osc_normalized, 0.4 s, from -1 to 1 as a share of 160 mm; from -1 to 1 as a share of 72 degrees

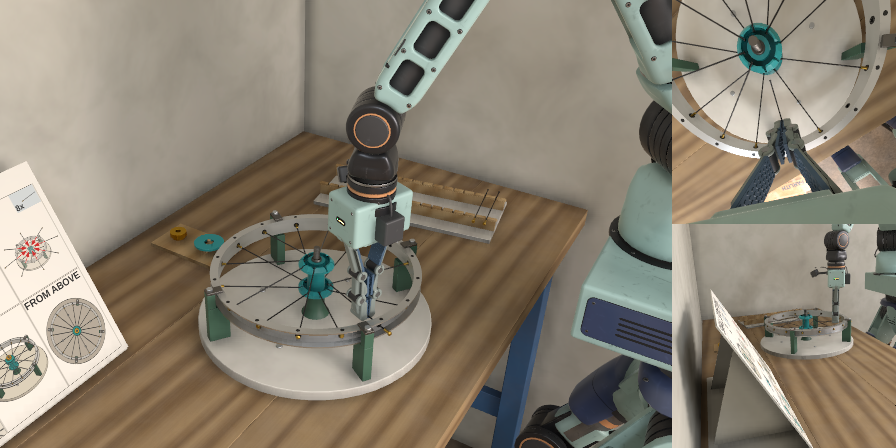R 376 185 98, 1 -1 -100, -38 -92 0, 0. Base. Camera -19 967 752, 42 -75 -51, -86 -51 3

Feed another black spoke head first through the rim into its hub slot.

[0.021, -0.007, 0.052, -0.061, -0.145, 0.000, 1.00, 0.000, 0.000, 0.000]
